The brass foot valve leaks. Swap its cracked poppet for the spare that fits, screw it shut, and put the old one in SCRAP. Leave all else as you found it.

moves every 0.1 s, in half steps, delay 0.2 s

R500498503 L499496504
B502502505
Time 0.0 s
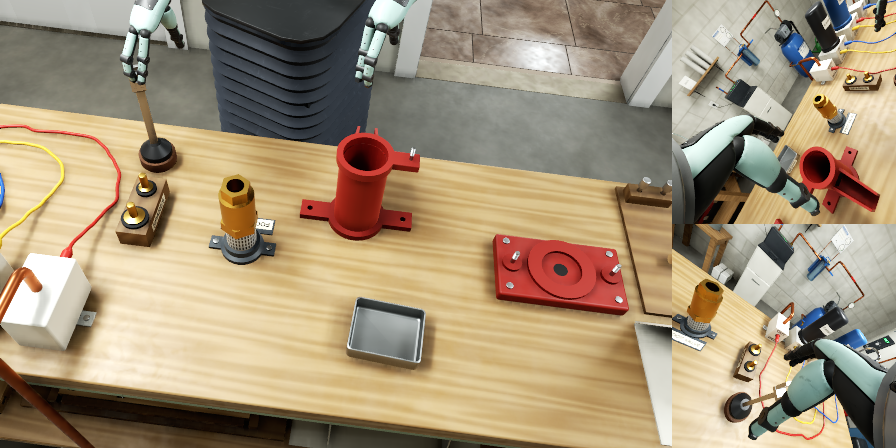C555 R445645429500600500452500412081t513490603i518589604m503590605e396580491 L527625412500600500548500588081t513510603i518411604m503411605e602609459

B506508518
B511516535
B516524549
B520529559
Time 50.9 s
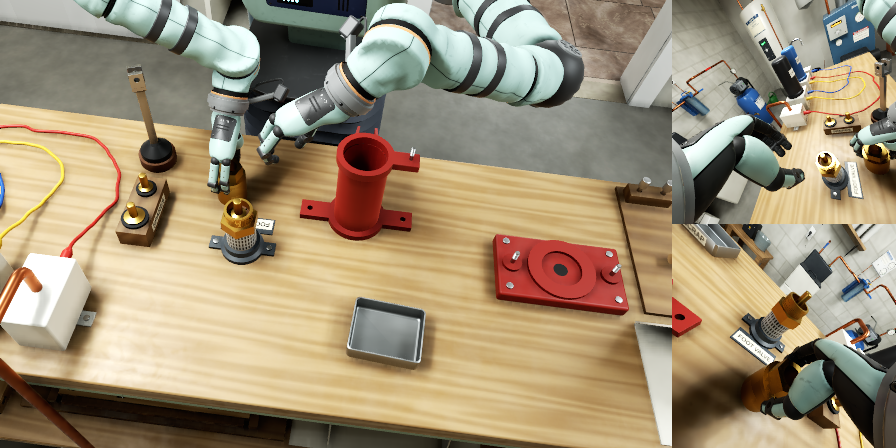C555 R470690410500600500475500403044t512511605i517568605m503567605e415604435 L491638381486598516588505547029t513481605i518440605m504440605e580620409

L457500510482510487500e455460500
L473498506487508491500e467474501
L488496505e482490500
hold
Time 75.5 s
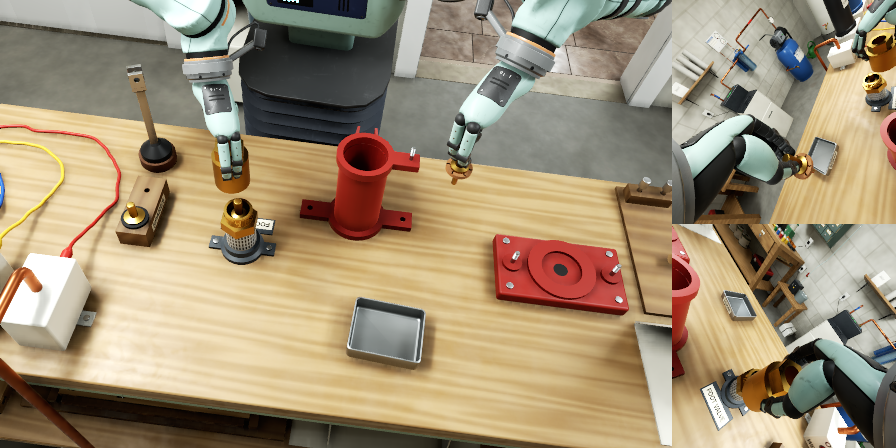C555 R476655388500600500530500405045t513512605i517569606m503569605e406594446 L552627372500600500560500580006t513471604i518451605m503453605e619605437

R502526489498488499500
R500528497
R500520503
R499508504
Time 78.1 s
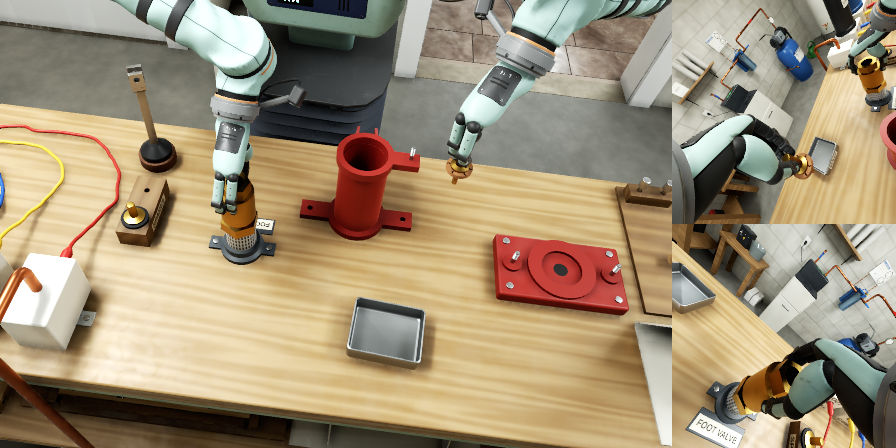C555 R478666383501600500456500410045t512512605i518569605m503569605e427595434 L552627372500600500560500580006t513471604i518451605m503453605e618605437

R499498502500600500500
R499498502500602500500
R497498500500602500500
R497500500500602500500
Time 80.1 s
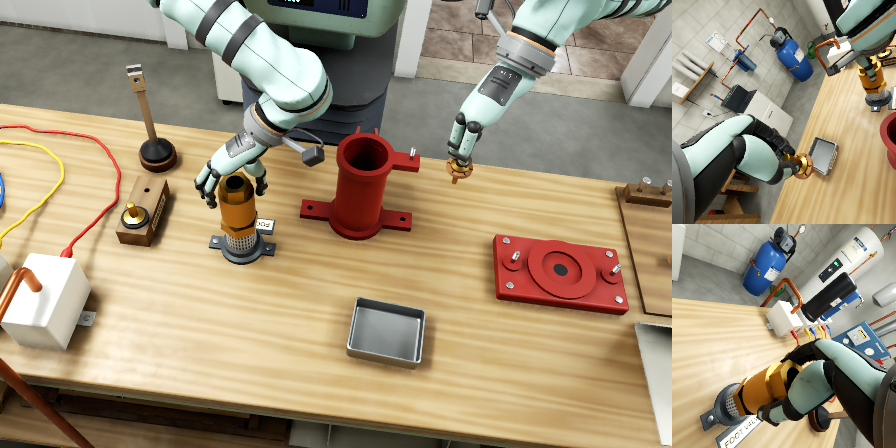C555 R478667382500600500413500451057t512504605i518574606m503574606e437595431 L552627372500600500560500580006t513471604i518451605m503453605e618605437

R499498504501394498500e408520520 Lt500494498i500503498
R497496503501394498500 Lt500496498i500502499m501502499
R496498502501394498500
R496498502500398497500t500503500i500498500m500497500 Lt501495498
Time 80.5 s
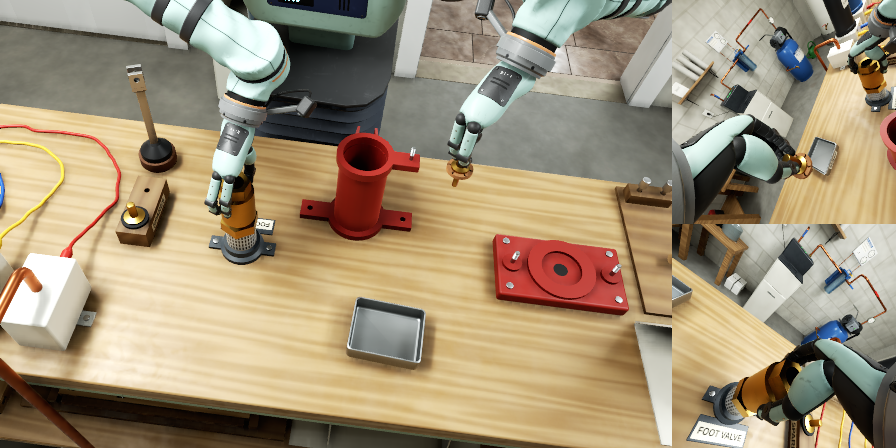C555 R478667382499600500476500403056t513505605i518574606m503574606e417597437 L552627372500600500560500580006t512471604i518452605m503453605e618605437

R497496503500418497500t500505500i500492500m500495500 Lt501492498i500504499m500503499
R497496500500444497500i500491500m500495500
R500498500500486497500t500505500i500500499m500495500 Li499505498
R500498503500526500500t500501500i500500499m500499500 Lm500504498
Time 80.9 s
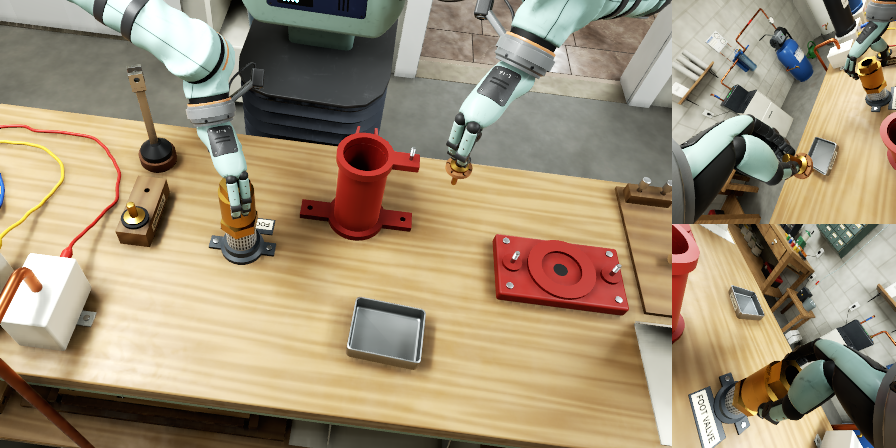C555 R477667383500600500543500410050t513508605i518570606m503570606e406602441 L551627372500600500560500580006t513470604i518451605m503452605e619605437

R499498504502560501500t501514499i500493500m500496499
R500498503500584500500t502526495i499483498m501492498
R500498500500596500500t504534491i499477496m501488497
R500498500500598500500
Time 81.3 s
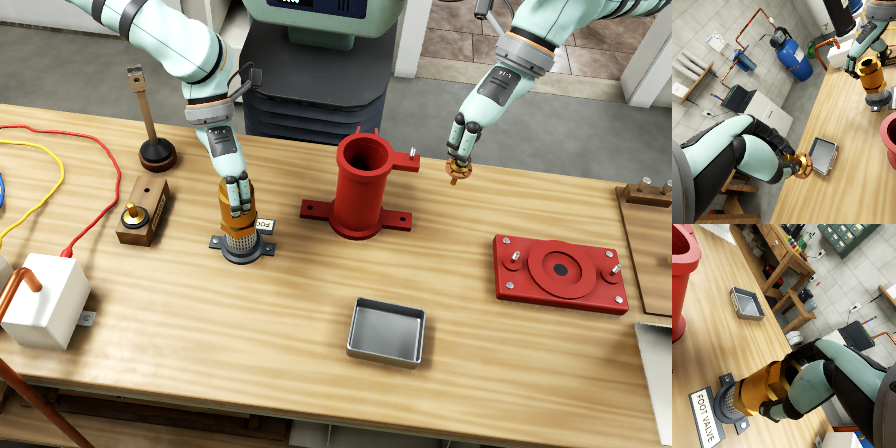C555 R477667383500600500519500402046t512510605i518569605m503568606e411599439 L551627372500600500560500580006t513470604i517452605m503453605e619605437

R500498500499598502500t505535490i499476495m500487497
R500498500499598502500t505534490i499477495
R499498502500596500500t505532491i499479496m500489497
R499498502500596500500t505529493i499482497m501490498
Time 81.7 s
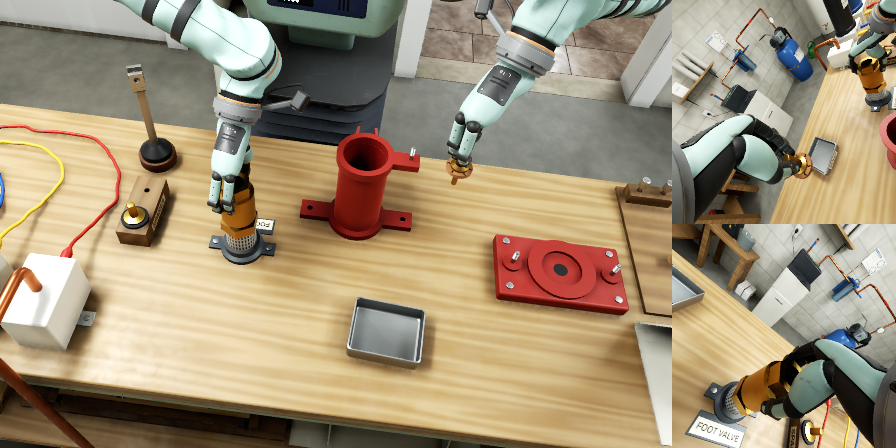C555 R477667383500600500449500414044t511511605i518568605m503567605e428595433 L552627372500600500560500580006t513470604i517452605m503453605e618605437

R499498502499598502500t505525494i499484497m501492498
R499498502499598502500t504522496i499486498m501493499
R499498502500596500500t504520497i499488499
R497498500500596500500m500494499
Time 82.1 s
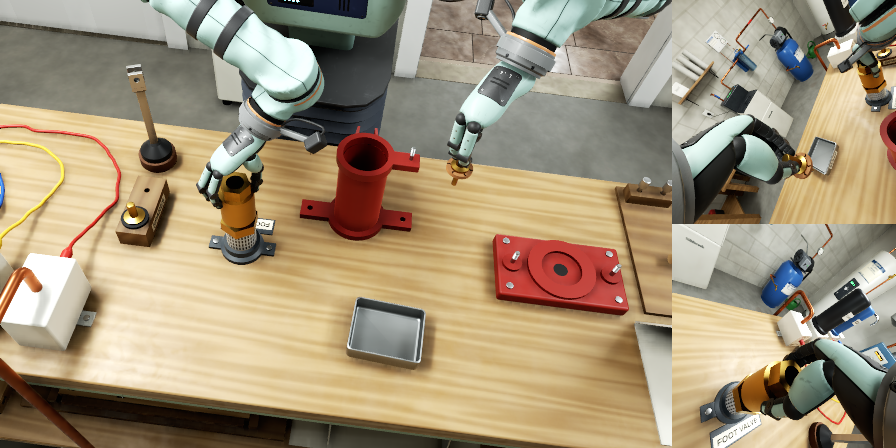C555 R477667383500600500405500469045t512510604i518568605m503567605e444597430 L552627372500600500560500580006t513470604i517452605m503453605e618605437

R497498500500598500500t504519497
R499498502500594500500t503515498i500491499m500495499
R499498502500578500500t501505500i500497500m501498500
R499496502500560500500t500499500i500501500m501500500
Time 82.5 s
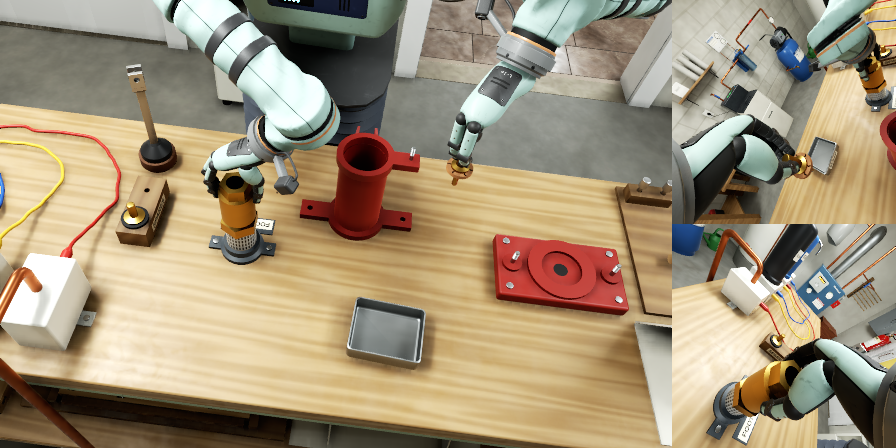C555 R478667383500600500408500539045t512510604i517568606m503567606e454604427 L552627372500600500560500580006t513470604i517452605m503453605e618605437

R499498502500534500500t501498500i500501500m500501500
Rt501498500i500501500m500501500
Rt501498500i500502500m500502500
R499496504t501494500i500505500m500505500
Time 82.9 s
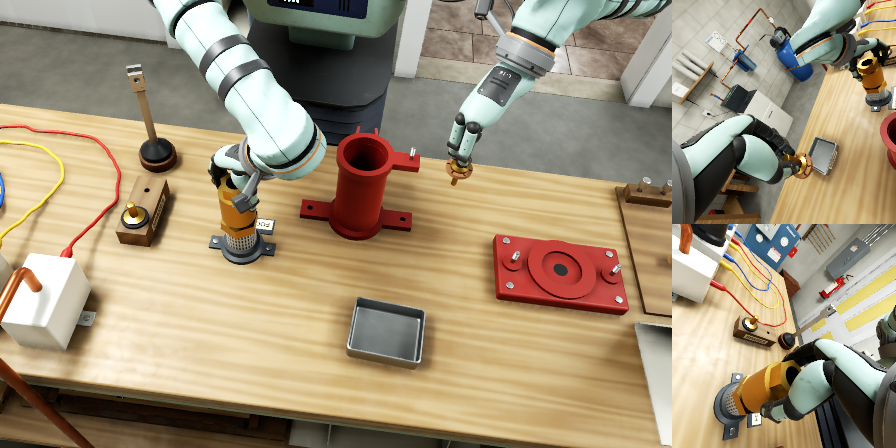C555 R478667382500600500428500569049t511508604i518570606m503570606e457608427 L552627372500600500560500580006t513470604i517452605m503453605e618605437

Rt501496500i500506500m500505499
Rt501498500i500503500m500502499
R496498505i500499500
R496498507t500501500
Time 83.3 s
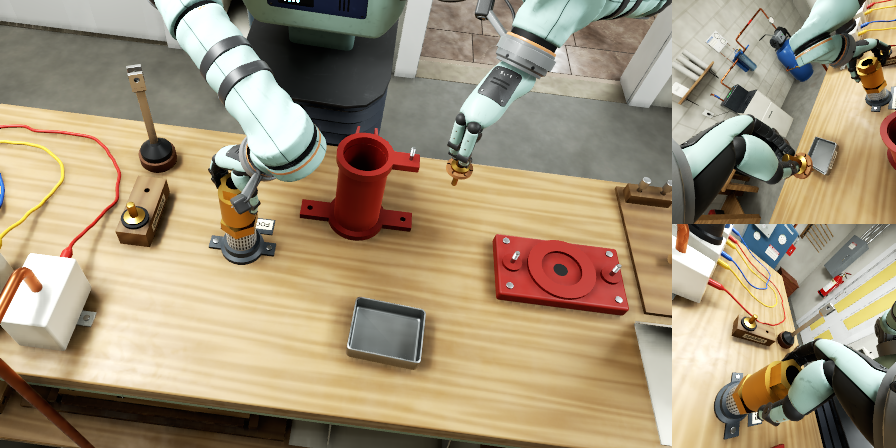C555 R478667382500600500428500569059t512504604i518576606m503574605e457607427 L552627372500600500560500580006t513470604i517452605m503453605e618605437

Rt500501500
hold
hold
R497498503500478500500
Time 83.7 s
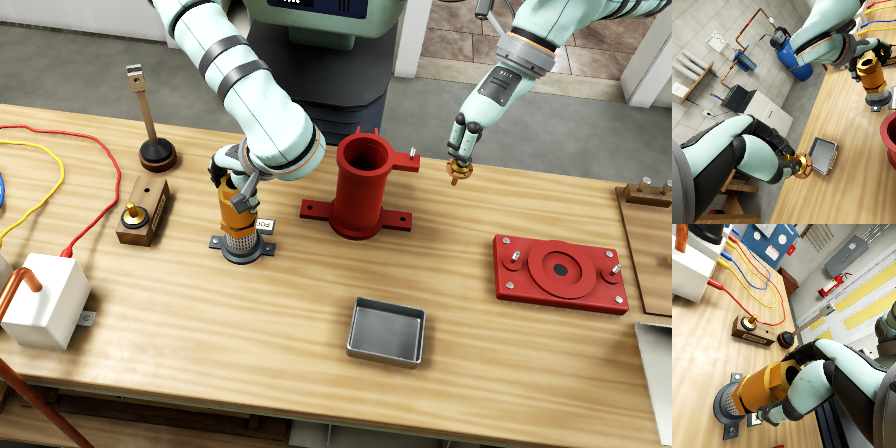C555 R478667382500600500428500569057t513504604i518574606m503574605e457607427 L552627372500600500560500580006t513470604i517452605m503453605e618605437

R497498503500452500500
R498496506498424499500e473476503
R496496505498404499500
R497496503500394500500
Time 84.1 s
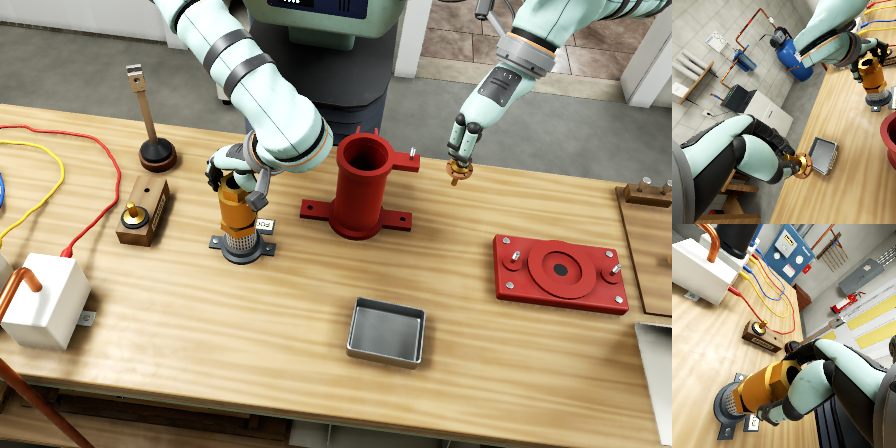C555 R478667383500600500409500541057t513505604i518574606m503574605e453603428 L552627372500600500560500580006t513470604i517452605m503453605e618605437

R497496503500392500500
R499496502500392500500e436476513
R500498503500392500500
R499498504500392500500
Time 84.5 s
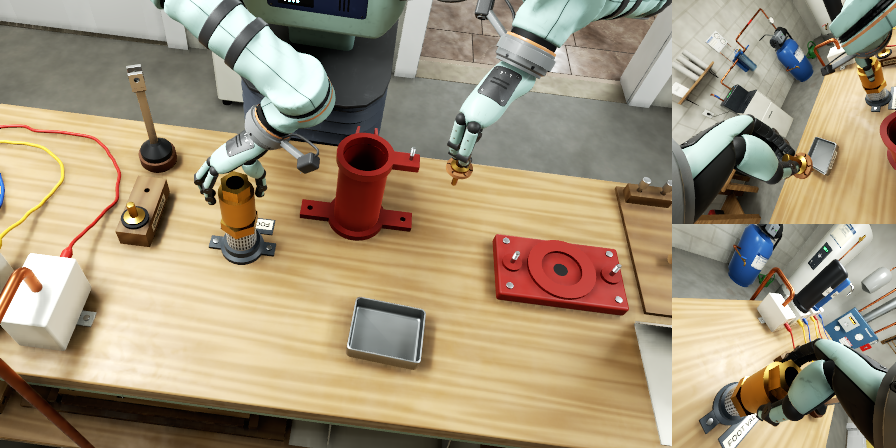C555 R477667382500600500408500462057t513505604i518574606m503574605e441596430 L552627372500600500560500580006t513470604i517452605m503453605e618605437

R497498503501392498500
R497496503500392497500e402516524
R497498503500394497500
R497498503501394498500
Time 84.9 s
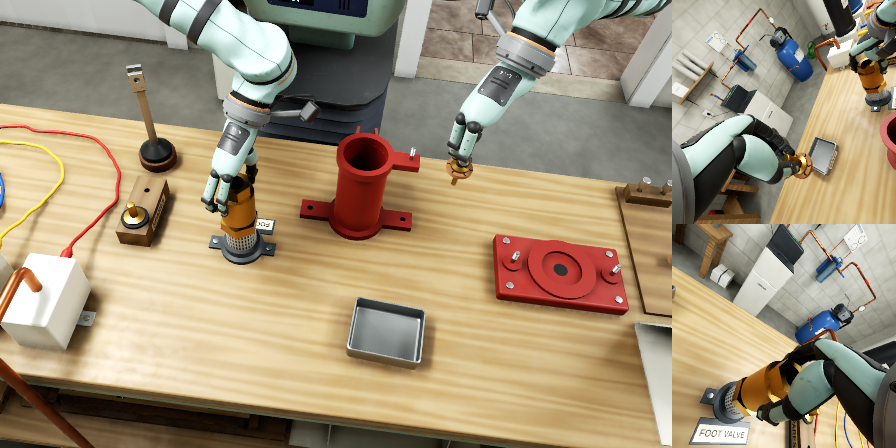C555 R478667383500600500466500406057t513505604i518574606m503574605e422595435 L552627372500600500560500580006t513471604i517452605m503453605e618605437

R497498500501396498500t500503500i500499500m501497500
R497496500500416497500t500505500i500493500m501495500
R497496500500444497500t500505500i500490500m500495500
R497498500500486497500t500505500i500495500m500495500
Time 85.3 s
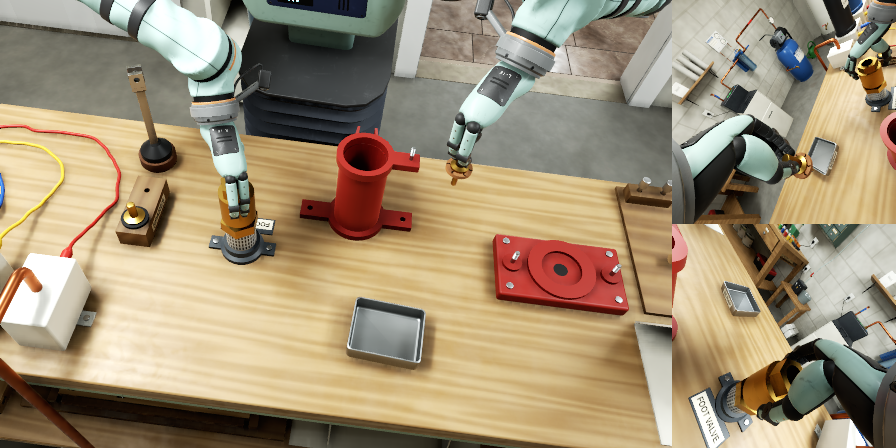C555 R477667383500600500544500410051t513508604i518571606m504571605e407600441 L551627372500600500560500580006t513471604i517452605m503453605e619605437

R499498502500526500500t500505500i500502499m500501500
R499498504502562501500t500507500i500498500m500499500
R500498503500586500500t502519497i499488499m500494499
R500498500498594499500t504530493i499478497m500488498
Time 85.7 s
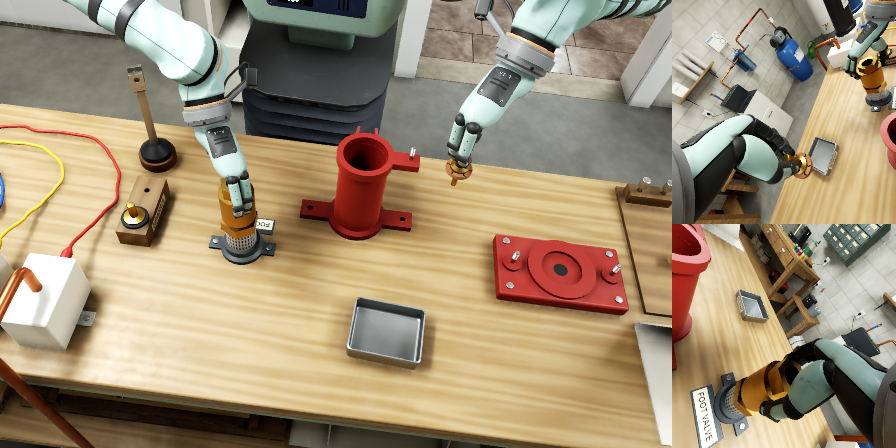C555 R477667383500600500527500404048t512510605i518571605m503570605e409600440 L552627372500600500560500580006t513471604i517452605m503453605e619605437

R500498500500596500500t504532491i499477495m500487497
R500498500500598500500t505534490i499476495m500487497 Lt500492497i500504499m501503499
R499496502499598502500
R499496502499598502500i499478495
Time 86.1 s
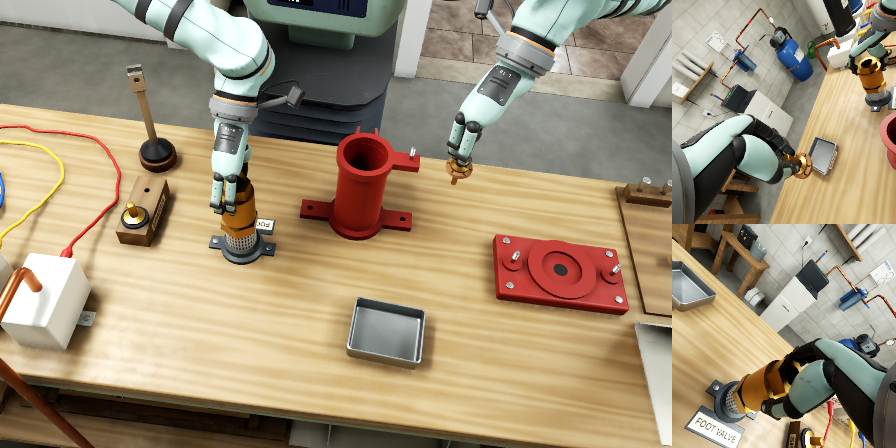C555 R477667383501600500458501409044t511511605i518568605m503567605e424595435 L552627372500600500560500580006t513470604i517452605m503453605e618605437

R499498502500598500500t504532491i499480496m501490498
R499498502500598500500t504528493i499482497m501491498
R497498500499598502500t504525495i499485498m501492499
R497498500499598502500t504522496i499486498m501493499
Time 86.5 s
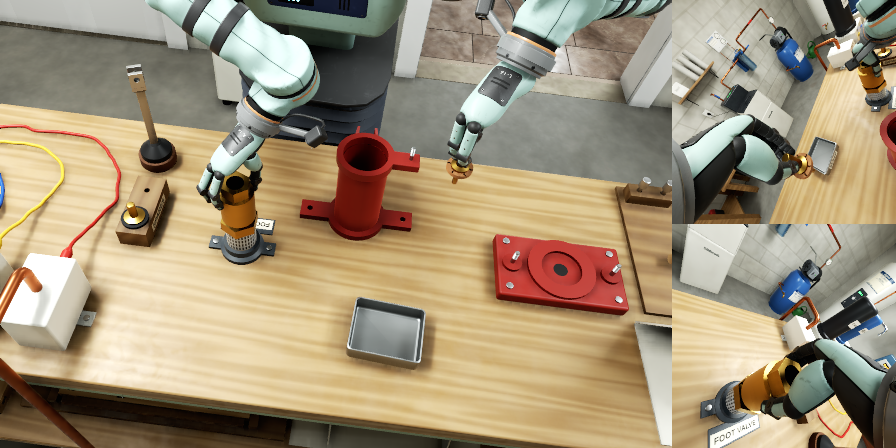C555 R478667383501600500408501460044t512511605i518568605m503567605e440596430 L552627372500600500560500580006t513470604i518451605m504452605e618605437

R496498502500598500500t504521496i499487498m501494499
R497498503500596500500i499488499
R497498503500594500500t503516498i500491499m500496499
R496496502500580500500t501505500i500497500m500498500
